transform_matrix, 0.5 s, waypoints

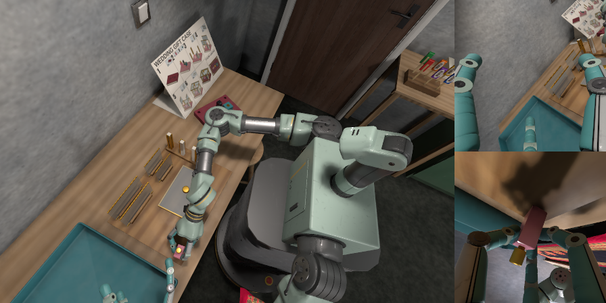R 399 229 54, 7 67 -74, -99 11 1, 24, tips 0 -25 147, 15 11 145, -13 11 146. L 458 338 321, 68 -73 -7, -73 -68 -10, 142, tips 0 82 147, 71 -41 147, -71 -41 147. Camera 332 302 928, 1 -50 -86, -96 -24 13
right matrix: -0.088 -0.994 0.072 0.399 -0.735 0.114 0.668 0.229 -0.672 0.006 -0.740 0.054; gripper: 0.024; thumb: 0.000 -0.025 0.147; index: 0.015 0.011 0.145; middle: -0.013 0.011 0.146
left matrix: -0.025 -0.731 0.682 0.458 -0.120 -0.675 -0.728 0.338 0.992 -0.100 -0.070 0.321; gripper: 0.142; thumb: 0.000 0.082 0.147; index: 0.071 -0.041 0.147; middle: -0.071 -0.041 0.147

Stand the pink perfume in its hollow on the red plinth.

right matrix: -0.056 -0.996 0.068 0.394 -0.754 0.087 0.651 0.220 -0.655 -0.015 -0.756 0.069; gripper: 0.008; thumb: 0.000 -0.015 0.143; index: 0.013 0.005 0.143; middle: -0.008 0.000 0.141
left matrix: -0.026 -0.730 0.683 0.458 -0.121 -0.676 -0.727 0.338 0.992 -0.101 -0.071 0.321
